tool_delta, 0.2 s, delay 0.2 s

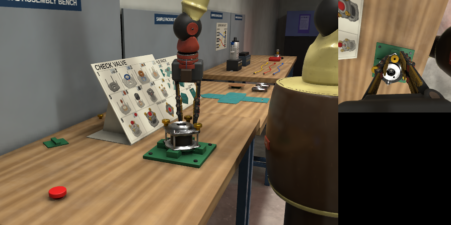R 59 279 1007, 2 99 14, 99 0 -16, 34. Base. Camera 390, 0 26 97, 100 0 0

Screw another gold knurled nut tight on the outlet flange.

R503500492500492500500 B500500500
